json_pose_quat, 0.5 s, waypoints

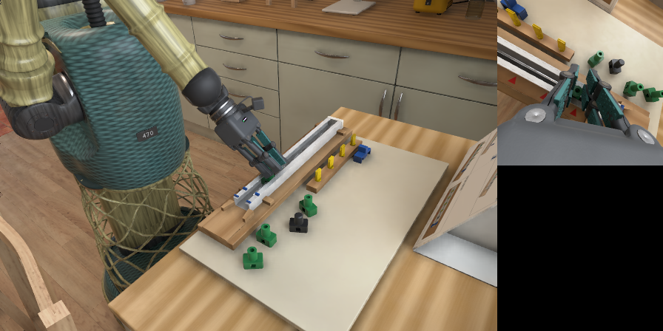R 561 146 95, 58 32 -75, 48 -88 0, 17. Base. Camera 1089 -270 587, -67 45 -59, 60 79 -8
{"arm": {"position": [0.561, 0.146, 0.095], "rotation": [0.089, -0.905, -0.231, -0.345], "gripper": 0.017}, "base": [0.000, 0.000, 0.000]}

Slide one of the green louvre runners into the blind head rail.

{"arm": {"position": [0.514, 0.338, 0.096], "rotation": [0.091, -0.905, -0.232, -0.345], "gripper": 0.007}}
